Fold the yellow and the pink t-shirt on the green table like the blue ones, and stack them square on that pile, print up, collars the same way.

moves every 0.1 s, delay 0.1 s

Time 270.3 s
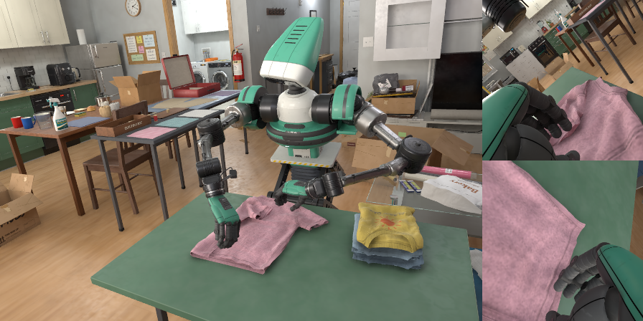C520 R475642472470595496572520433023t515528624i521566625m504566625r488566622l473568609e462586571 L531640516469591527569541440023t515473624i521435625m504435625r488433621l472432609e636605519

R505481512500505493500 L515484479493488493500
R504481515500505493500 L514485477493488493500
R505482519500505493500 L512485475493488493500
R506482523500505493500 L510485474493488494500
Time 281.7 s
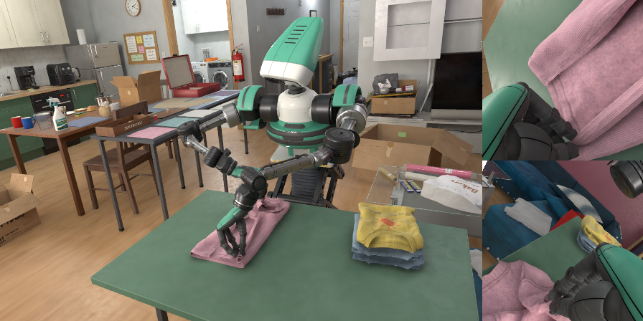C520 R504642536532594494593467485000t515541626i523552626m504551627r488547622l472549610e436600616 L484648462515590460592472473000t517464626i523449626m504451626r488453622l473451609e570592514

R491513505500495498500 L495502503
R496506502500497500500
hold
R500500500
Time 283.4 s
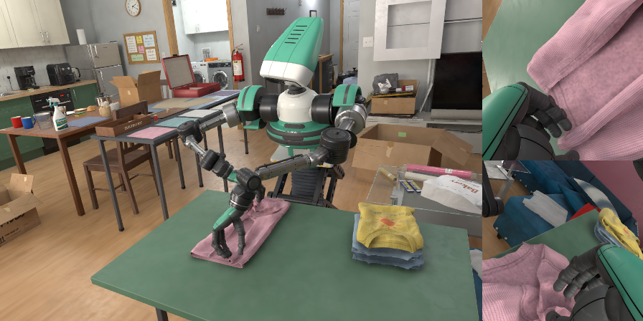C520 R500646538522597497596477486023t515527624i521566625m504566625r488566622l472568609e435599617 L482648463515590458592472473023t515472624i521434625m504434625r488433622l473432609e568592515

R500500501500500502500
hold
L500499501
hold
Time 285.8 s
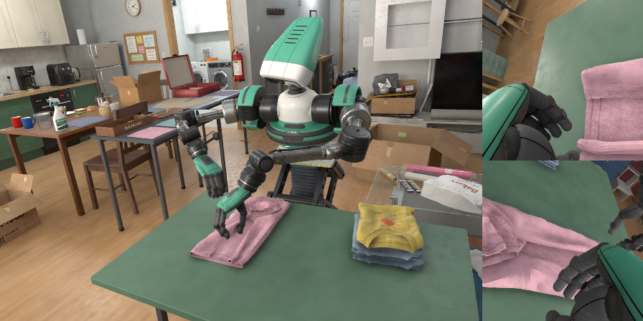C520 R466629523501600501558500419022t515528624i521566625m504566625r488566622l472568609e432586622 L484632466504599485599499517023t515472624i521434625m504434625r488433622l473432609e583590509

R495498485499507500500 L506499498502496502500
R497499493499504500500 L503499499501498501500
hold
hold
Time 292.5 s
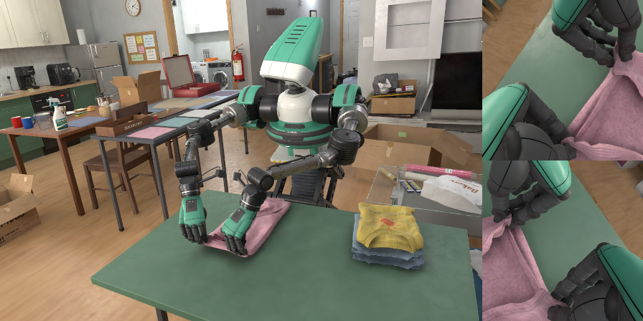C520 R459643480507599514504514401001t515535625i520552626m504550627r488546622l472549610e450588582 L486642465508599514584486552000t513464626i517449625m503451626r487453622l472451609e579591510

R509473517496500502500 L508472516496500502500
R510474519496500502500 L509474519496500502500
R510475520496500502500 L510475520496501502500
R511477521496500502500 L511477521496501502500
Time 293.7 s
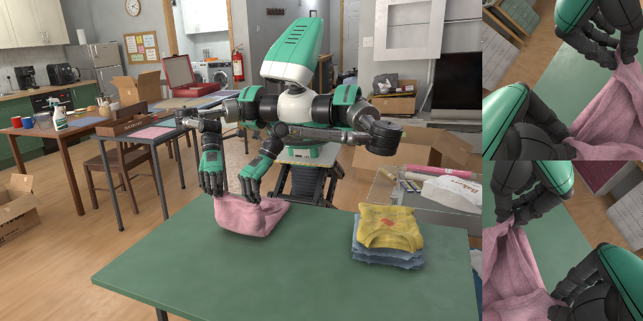C520 R472619503499600497503497400001t515535625i520552626m504550627r488546622l472549610e435579606 L499618489498600497585503553000t513464626i517449625m503451626r487453622l472452609e604586506

hold
hold
hold
L500499500 B499500500
Le501496500 B491500500
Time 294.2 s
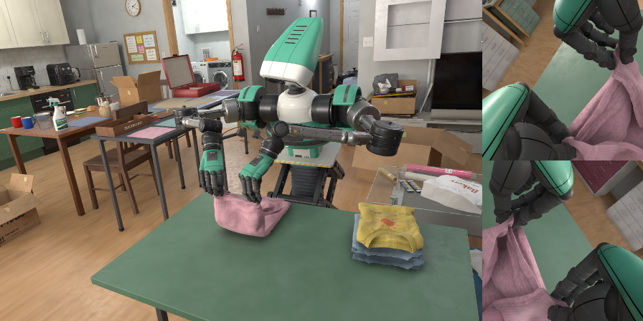C520 R472619503499600497503497400001t515535625i520552626m504550627r488546622l472549610e435579606 L499618489498600497585503553000t513464626i517449625m503451626r487453622l472452609e604586506

R500500501 B477500500
B461500500
B450500500
B446500500
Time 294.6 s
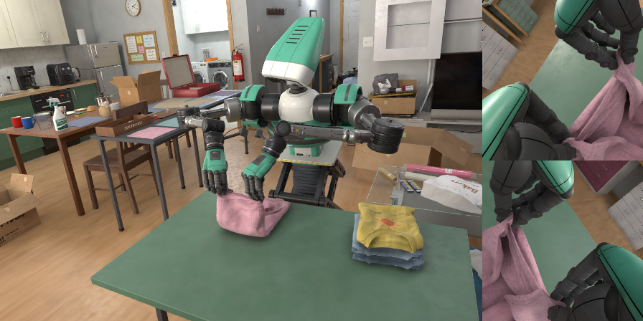C520 R477620513499600498503498400001t515535625i520552626m504550627r488546622l472549610e442579619 L504619499499600497585502553000t513464626i517449625m503451626r487453622l472452609e611585518

B450500500
B459500500
R498502497500500500500 B474500500
B490500500
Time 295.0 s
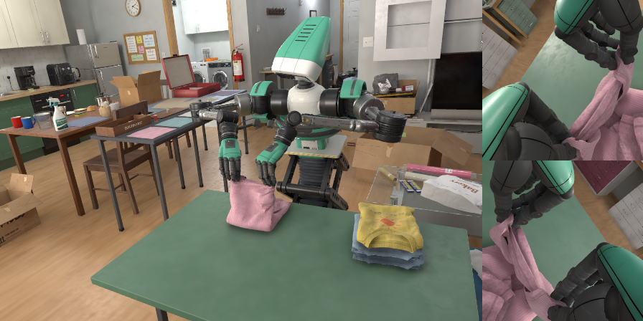C520 R487619532498600497503497400001t515535625i520552626m504550627r488546622l472549610e450579635 L514618518498600497585503553000t513464626i517449625m503451626r487453622l472452609e620585534

hold
hold
hold
hold
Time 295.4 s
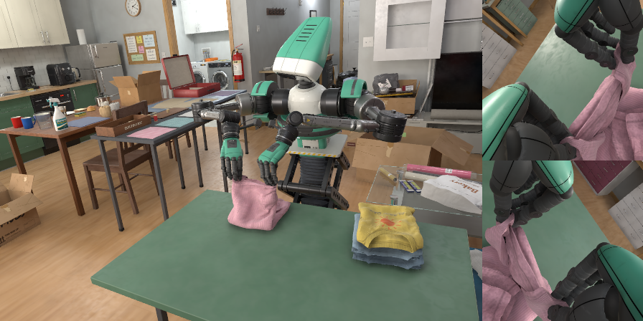C520 R487620531499600497503497400001t515535625i520552626m504550627r488546622l472549610e450579635 L513619517499600497585503553000t513464626i517449625m503451626r487453622l472452609e620585534

hold
hold
hold
R500501499
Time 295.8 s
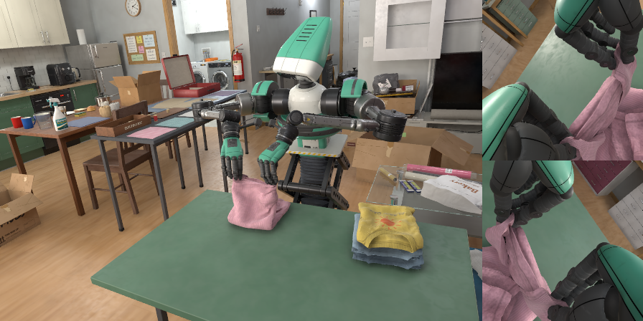C520 R487619532498600497503497400001t515535625i520552626m504550627r488546622l472549610e450579635 L514618518498600497585503553000t513464626i517449625m503451626r487453622l472452609e620585534

hold
hold
R501500502 L501500501
R503503506499500501500 L503503506499500501500
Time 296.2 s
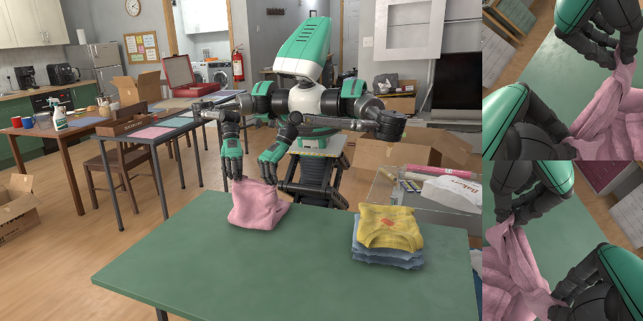C520 R487619532498600497503497400001t515535625i520552626m504550627r488546622l472549610e450579635 L514618518498600497585503553000t513464626i517449625m503451626r487453622l472452609e620585534

R506506512498500501500 L506506512497500501500
R510510518496500502500 L509510518496500502500
R511513521495500503500 L511513521495500502500
R511515522495500503500 L512516521495500503500
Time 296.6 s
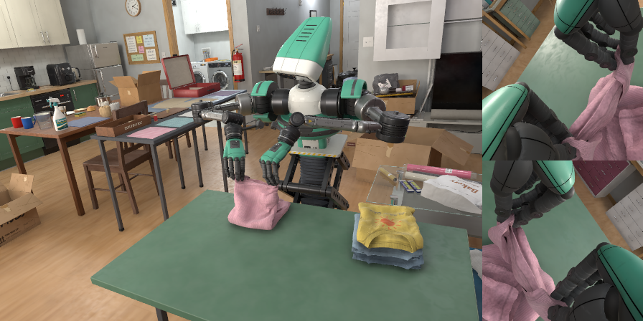C520 R490623537496600492503492400001t515535625i520552626m504550627r488546622l472549610e449581640 L517622523496600493585507553000t513464626i517449626m503451626r487453622l472452609e625587535

R511516521496500502500 L511516520495500503500
R511518519496500502500 L510518520495500502500
R510520518495500503500 L510520519495500502500
R509522518495500503500 L510521518495500503500
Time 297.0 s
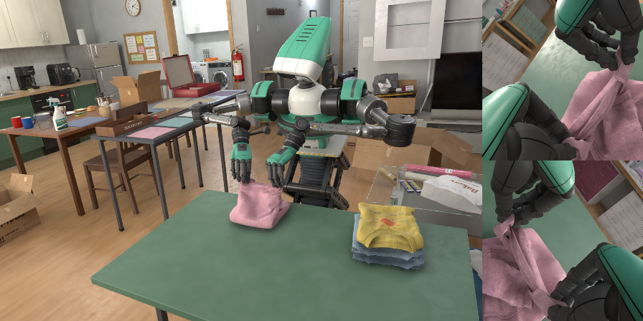C520 R495630546492599485504486401001t515535625i520552626m504551627r488546622l472549610e447585647 L521629532492599485584515552000t513464626i517449626m503451626r487453622l472452609e631592537

R509522517495500502500 L509522517495500503500e510510504
R508523515495500502500 L508523515496500502500
R507522513496500502500e500508509 L506522513496500502500
R505518510497500502500 L505518510497500501500
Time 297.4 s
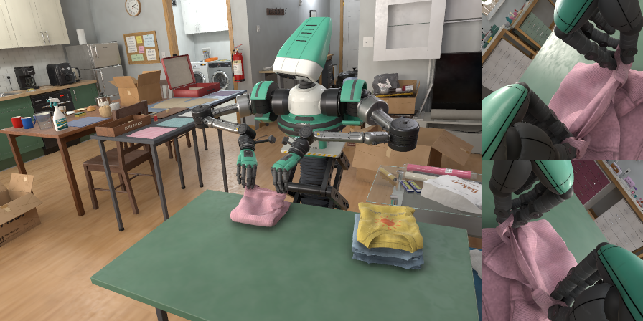C520 R498639552488597478504478402001t515535625i520552626m504551627r488546622l472549610e447590652 L525639538488597478584521551000t513464626i517449626m503451626r487453622l472452609e634597538

R504512507 L504512507498500501500
L502507503
R500502501 L500502501
hold
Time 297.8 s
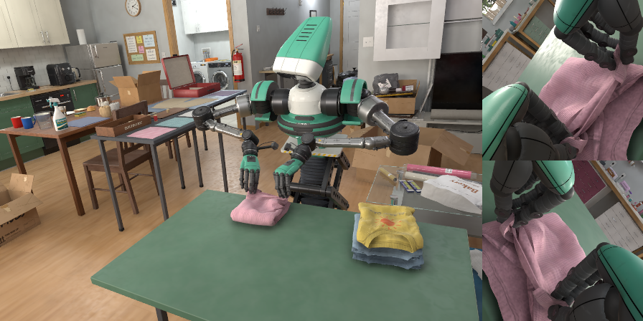C520 R500644554487596476505476403001t515535625i520552626m504551627r488546622l472549610e448591653 L526643540487596476583524550000t513464626i517449626m503451626r487453622l472452609e635599539

R500500500
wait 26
R500500501t502520493i500489496m500494496r499503500l500502500 L501500501t503478492i503512495m501504497r500498500l500498501
R501500502501500499500t501509497i501499499m500503498r499509500l499509501 L501500501501500499500t502491496i503502499m501495499r500492500l499492501
R501500503503500498500t501496499i501511500m500514500r499520502l499516501 L501501502503500498500t501504498i503487501m501488499r500484500l500484501
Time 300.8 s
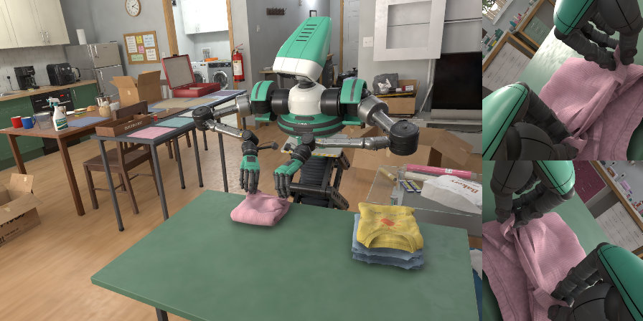C520 R500644555487596476505477403002t515535625i520553626m504551627r487548621l472550610e448591653 L526643541487596476583524550000t514464626i519449625m503451626r487452622l472450609e635599539

R501500503503500498500t500492499i501511499m500514499r500514500l500516500 L501500503504500498500t500508499i501489500m501486500r500487500l500482500
R501501503503500499500t500490500i501513499m500512499r501509499l501509499 L502500503504500499500t501510499i501484498m500487500r500491499l501488499
R502501503503500499500t500494500i500507499m500504499r501504499l501505499 L502501503503500499500t500507500i501491499r500494500
R502500502503500499500i500503500 L502501502502500498500t500502500i500495500m500497500r500496500
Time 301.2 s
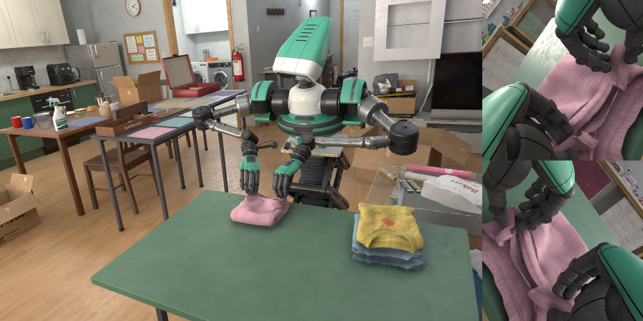C520 R500645556490598481504481402022t515528624i521565625m504566625r487564621l472566610e447591653 L527644542489598481584519551021t515472624i521436625m504436625r487437621l472433609e635598539

R501499501502500499500 L501501502
Ri500499500 L500500501501500500500i500501500
Ri500499500
R500500500
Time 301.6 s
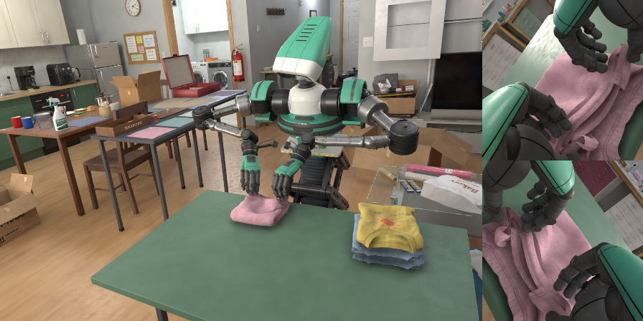C520 R501645556491598483504483401024t515527624i521566625m504566625r488566622l472568610e447590653 L527644542491598483584517552024t515472624i521434625m504434625r487434622l472432609e635598539

hold
hold
R503501506503500498500 L503501506503500498500
R506502512507500496500 L506502512507500496500
R509500518509500495500 L510500518509500495500
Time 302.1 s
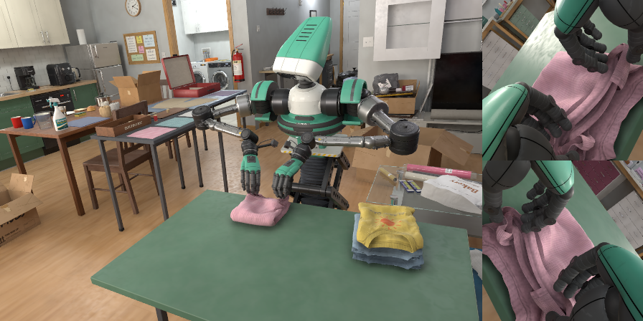C520 R502645559494599488503488401024t515527624i521566625m504566625r488566622l472568610e447590653 L528645545493599488584512552023t515472624i521434625m504434625r487434622l472432609e635598539

R510497521510500495500 L511496520509500495500
R507489516508500497500 L509489515507500496500
R503482507505500498500 L504482506505500498500e500488497
R499475500 L501475499503500499500e499484496
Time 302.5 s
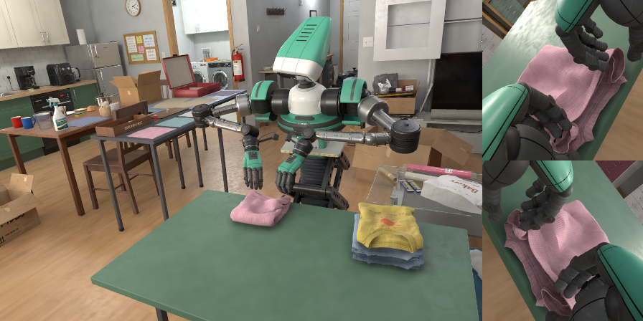C520 R505641566499600499503499400024t515527624i521566625m504566625r488566622l472568610e447587654 L532641551499600498585502553023t515472624i521434625m504434625r487434622l472432609e635595538

R496472496501500499500 L499471494502500499500
R495474494501499499500e499488498 L498474491
R494480491502499499500e499489495 L496479489502500499500
R491484486502500499500 L493484485
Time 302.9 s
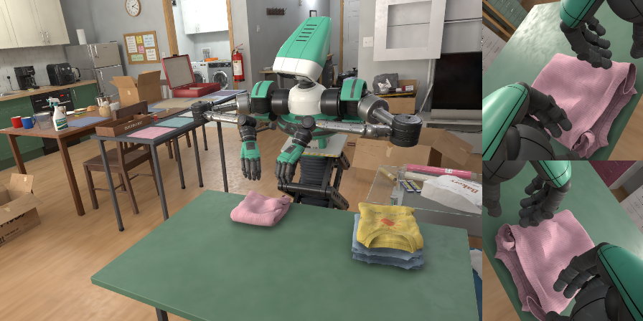C520 R503631563500600500504500400024t515527624i521566625m504566625r488566622l472568610e446583653 L531630548500600501585500553023t515472624i521434625m504434625r487434622l472432609e634590537

R489487481502500499500 L491487481502500499500
R487489477502500499500 L488489476502500499500
R486492475502500499500 L487492474502500499500
R488495478 L489495478
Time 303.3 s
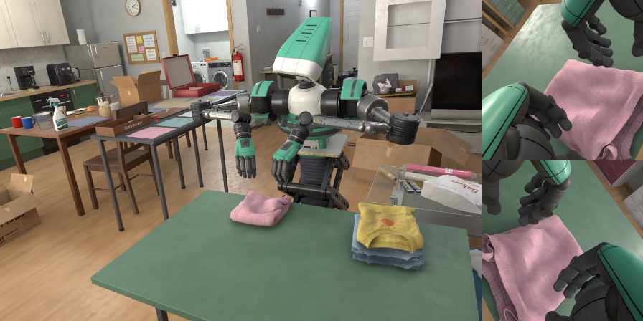C520 R498626554502600504504504400024t515527624i521566625m504566625r488566622l472568610e447581647 L527626539502600504585496553023t515472624i521434625m504434625r487434622l472432609e630588536

R492497484501500500500 L493498485501500500500
R496499493 L497499493
R499499498
L500499500
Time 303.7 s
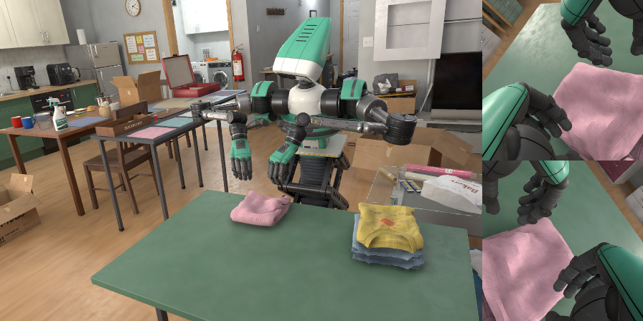C520 R495626550502600505504505400024t515527624i521566625m504566625r488566622l472568610e448581644 L525625535502600505585496553023t515472624i521434625m504434625r487434622l472432609e629588536

L500500500
R499500499t500497500i500504500m500503500r500504500l500504500 L499500499t500503500i500497500m500497500r500497500l500496500
R496500491501500499500t500491500i500509500m500509500r500509500l500509500 L496501492501500499500t500509500i500491500m500491500r500491500l500491500
R494501482i500509500m500509500r500509500l500509500 L491501483502500499500t500509500i500491500m500491500r500490500l500490500
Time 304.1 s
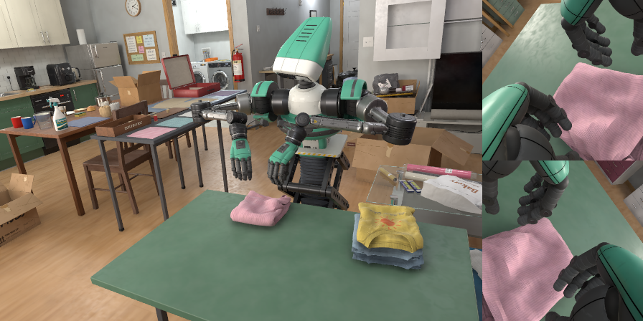C520 R495626549503600505504505400030t515524624i521569625m504569625r488570622l472572610e448581643 L524625533503600505585495553029t515475624i521431625m504431625r487431622l472428609e628588535

R491502474502500498500e505498480 L486502475503500498500r500493500e485497498
R488503469503500498500 L484503471503500498500e481496498
R487503468504501498500m500501500 L483504471503500498500m500499500
R488506470504501498500 L484506473503500498500
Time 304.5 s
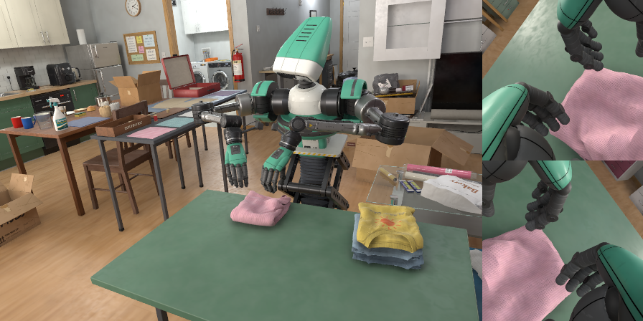C520 R490627536506599510504510401042t515518624i521575625m504575625r488576622l472578610e451581633 L517626522506599510585490552042t515482624i521425625m504425625r487424622l472422609e620587535

R489509472503500499500 L485509475504500499500
R489513473503500499500 L485513476503500499500
R490519475503500498500 L486520477503500498500
R490523478503500498500 L487524480503500498500
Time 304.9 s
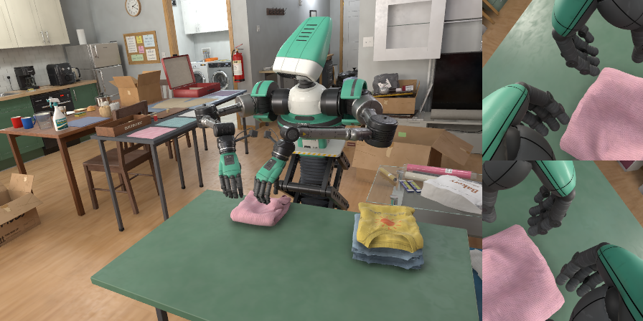C520 R486633525508598516504516401042t515518624i521575625m504576625r488576622l472578610e456584623 L511632512509598516584484551042t515482624i521425625m504424625r487424622l472422609e610589535

R492520484502500499500 L491521485502500499500
R495514490 L494514491501500500500
R499507496500500500500 L498507496
R500501499
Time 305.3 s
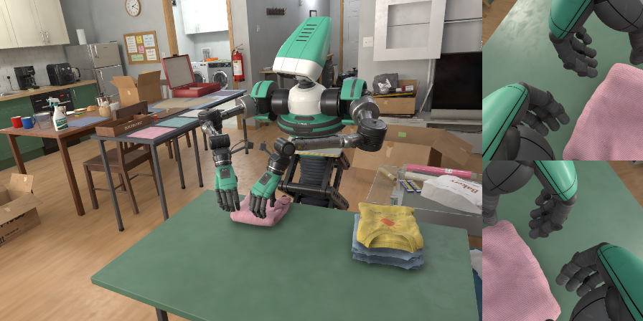C520 R483640520510598519504518402042t515518624i521575625m504576625r488576622l472578610e459587618 L508639507510598519584482551042t515482624i521425625m504424625r487424622l472422609e604592537

hold
L500499500
R500500500 L500500500
R500503499 L500502500
R501506499 L499506500
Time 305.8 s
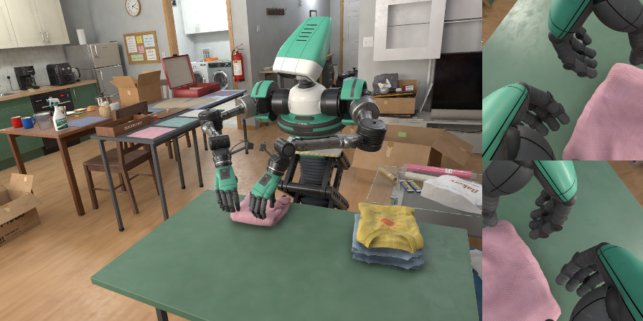C520 R483640520510598518504518402042t515518624i521575625m504576625r488576622l472578610e460587618 L508639507509598518584482551042t515482624i521425625m504424625r487424622l472422609e604592537

R501509499 L499509499
R501511499 L499511499
R501513499 L499512499
R501512499 L500513500
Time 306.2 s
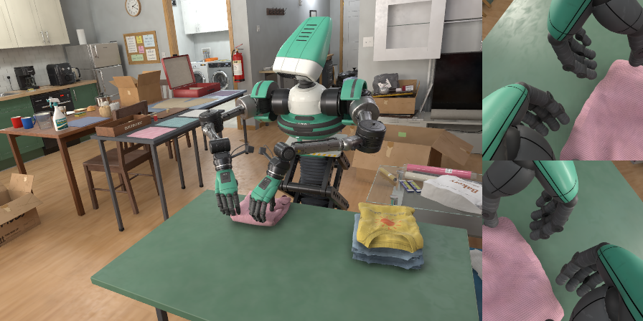C520 R483644520510598519504518402042t515518624i521575625m504576625r488576622l472578610e460589617 L507643506509598518584482551042t515482624i521425625m504424625r487424622l472422609e604594537

R500512499e501502499 L500512500e500502500
R500512500 L500512500
R500512500 L500511500
R500512500 L500511501
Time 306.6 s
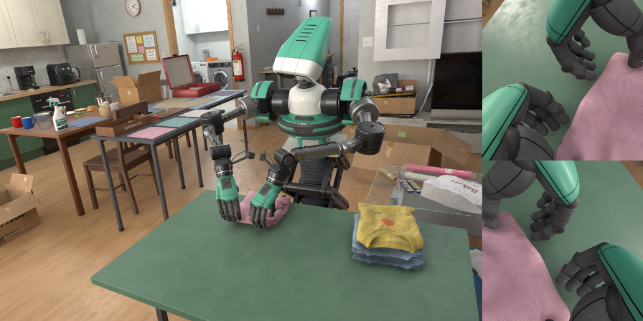C520 R483649519510598518504518402042t515518624i521575625m504576625r488576622l472578610e461591617 L507649506510598518584482551042t515482624i521425625m504424625r487424622l472422609e603596537

R500510500 L500509501
R500506500 L500506501
hold
L500501500
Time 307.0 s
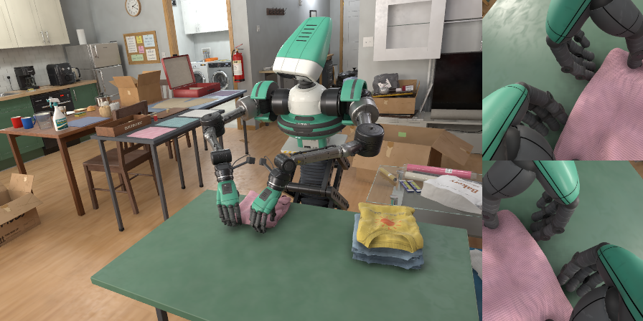C520 R483653519510598518504518402042t515518624i521575625m504575625r488576622l472578610e461592617 L507652506509598518584482551042t515482624i521425625m504425625r487424622l472422609e603597538

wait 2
Rt500499500
Lm500499501
Rt500502500i500497500m500498500r500497500l500499500 Lt501497500i500502500m500502501r500503500l500504500
R500501501t500505500i500495500m500495500r500495500l500496500 L501500501501500499500t500495500i500504500m500504500r500505500l500506500
R500501502501500499500r500495500 Li500504500m500505500r500505500l500506500
R500500502502500499500t500504500i500495500m500495500r500495500l501496500 L501501501502500499500t500495500i500504500m500505500r500505500l500506500
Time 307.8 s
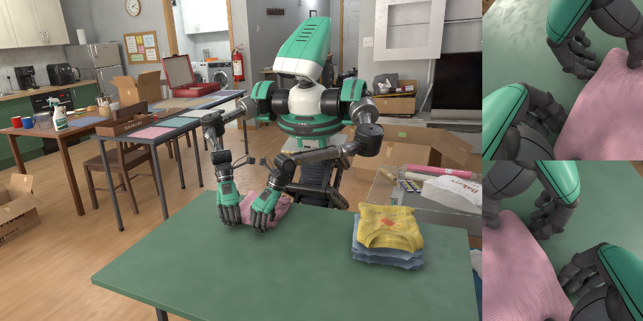C520 R484653519510598519505519402035t515521624i521571625m504571625r488572622l472574610e461592617 L507652507510598519584481551035t515479624i521428625m504428625r487428622l472427609e603597538

R500500502503500498500t500504500i500495500m500496500r500495500l501496500 L502500501503500499500t500496500i500504500m500505500r500505500l500505500
R500500502503500498500i500495500m500496500r500495500l500495500 L502500502503500498500t500496500i500504500m500505500r500505500l501506500
R501500502503500499500t500504500i500495500m500496500r500495500 L502500502503500498500t500496500i500504500m500505500r500505500l501505500
R501500502503500499500t500504500i500495500m500496500r500495500l500495500 L502500502503500499500t500495500i500504500m500504500r500505500l500505500
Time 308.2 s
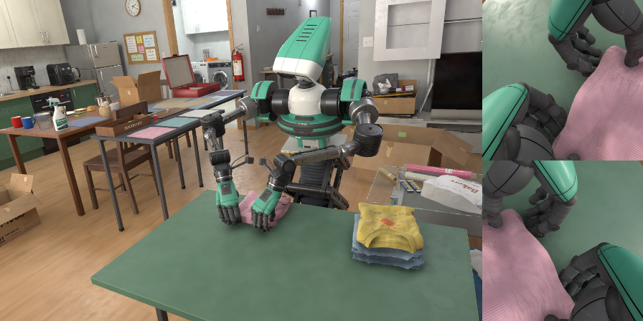C520 R484653521512597523505523403027t515524624i521566625m504567625r488566622l472569610e462592616 L508652508513597523584477550026t515475624i521432625m504435625r487434622l473434609e602597538

R500500502503500498500t500504500i500495500m500496500r500495500l500494500 L502500501503500499500t500495500i500504500m500505500r500505500l500504500
R500500503503500498500t500505500i500495500m500496500r500495500l500494500 L502500501503500498500t500495500i500505500m500505500r500506500l500504500
R500500503503500499500t500505500i500494500m500496500r500495500l500494500 L502500502503500498500t500495500i500505500m500505500r500506500l500504500
R500500503503500499500t500505500i500494500m500496500r500495500l500494500 L502500502503500498500t500494500i500505500m500505500r500506500l500504500
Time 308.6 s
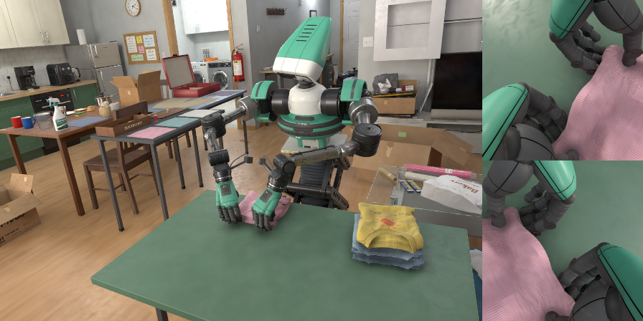C520 R484653522515595527505527404018t515528625i521561626m504562625r488560622l472562610e463592615 L509652508515595527583473549016t515470625i521437626m504440625r487441622l472439609e601597538

R500500503503500499500t500505500i500493499m500495500r500495500l500494500 L502500501503500499500t500494500i500506500m500505500r500506500l500504500
R500500503503500498500t499506500i500492499m500495500r500495500l500494500 L502500501503500499500t500494500i500506500m500505500r500506500l500504500
R500500502503500498500t499507500i500492499m500495500r500495500l501494500 L503501502503499498500t500493500i500507500m500505500r500506500l500504500
R500501502502500499500t499508499i500492499m500494500r500495500l501494499 Lt500492499i500508499m500506499r500506500l500504500
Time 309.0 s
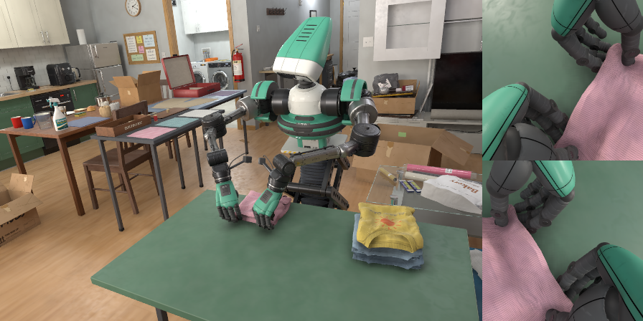C520 R484653523517593532506531405011t515531625i522557627m504558626r488553622l472555610e463592614 L510652509517593532582469548008t515466626i522441627m504444626r487448622l472444609e600597539

R500501502502500499500i499494499m500494500r500495500l500494499 L502501501502500499500t500491499i499509499m500507499r500505500l500505500
Rt500503499i499497498m500493499r500495500 Lt500495499i499509499m500507499l500505500
Rm500492499l500498500 Li499505498m500507498l500505500
Rm500492499 Lt500485496i499510497m500505498
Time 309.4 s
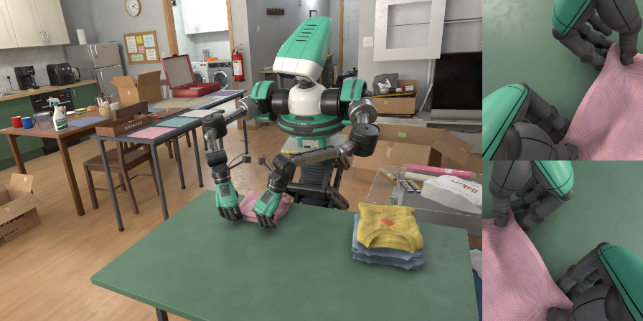C520 R484653523518593533506533406008t516532625i521556626m504553627r488548622l472549609e464592613 L510652509517593533582468547005t515466626i521445627m504448627r487453622l472450609e599597539

Rt500513497i500491498m501497498 Lt501476492i499513495m501506496
Rt500520493i499487496m501496496 Lt502470489i499515494m501508496
Rt501526491i499484495m501495496
Rt501525491m500493496
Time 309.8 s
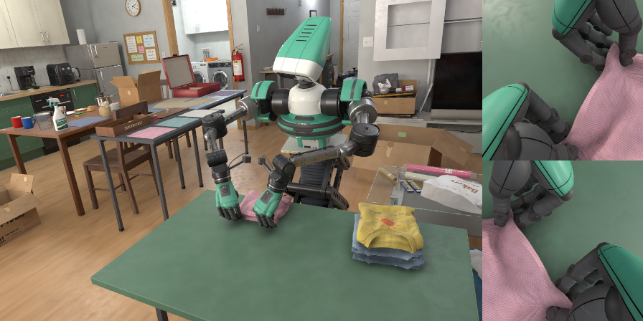C520 R484653523518593533506533406005t516534625i521554626m504553626r488547622l472549609e464592613 L510652509517593533582468547002t515465626i522447626m504448627r487453622l472451609e599597539

Lt502471489
hold
Rm501492496
R499500500
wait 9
R500491501498500501500 L501491500498500501500
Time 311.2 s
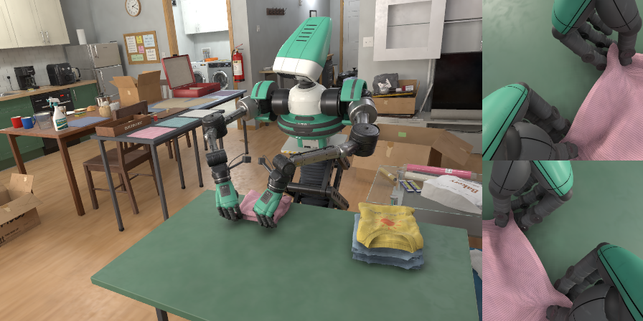C520 R484653523518593533506533406004t516534625i522554627m504553626r488547622l472549609e464592613 L510652509518593533582468547002t516464626i522446627m504448627r487453622l472451609e599597539

R500481502497500502500 L501481501496500502500
R501471503495500503500e489485511 L502471502495500503500
R501464503494500503500 L502465502494500503500
R501461503493500504500 L502461501493500503500e512483495
